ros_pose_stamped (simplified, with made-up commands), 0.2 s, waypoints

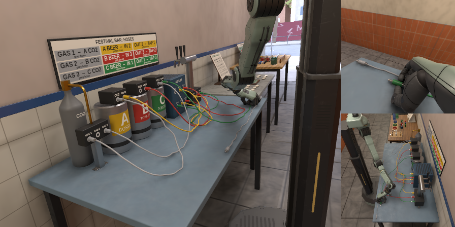R 123 -630 798, -15 -42 -90, -98 20 7, 6, tips 23 39 127, 23 76 131, 8 52 89, -13 48 80. Base. Camera 130 1064 1309, 32 -90 -31, -95 -31 -9
pose: {position: {x: 0.1232, y: -0.6300, z: 0.7983}, orientation: {x: 0.623, y: -0.749, z: 0.117, w: 0.196}}
gripper: {position: 0.0063}
thumb: {thumb_x: 0.0226, thumb_y: 0.0386, thumb_z: 0.1273}
index: {index_x: 0.0235, index_y: 0.0760, index_z: 0.1307}
middle: {middle_x: 0.0083, middle_y: 0.0520, middle_z: 0.0890}
ring: {ring_x: -0.0135, ring_y: 0.0481, ring_z: 0.0795}
base: {forward: 0.0000, left: 0.0000, turn_left: 0.000}

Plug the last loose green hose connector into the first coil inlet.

pose: {position: {x: 0.1222, y: -0.6295, z: 0.7946}, orientation: {x: 0.623, y: -0.749, z: 0.114, w: 0.196}}
gripper: {position: 0.0041}
thumb: {thumb_x: 0.0225, thumb_y: 0.0406, thumb_z: 0.1293}
index: {index_x: 0.0245, index_y: 0.0710, index_z: 0.1307}
middle: {middle_x: 0.0083, middle_y: 0.0521, middle_z: 0.0892}
ring: {ring_x: -0.0135, ring_y: 0.0481, ring_z: 0.0796}
base: {forward: 0.0002, left: 0.0000, turn_left: 0.000}
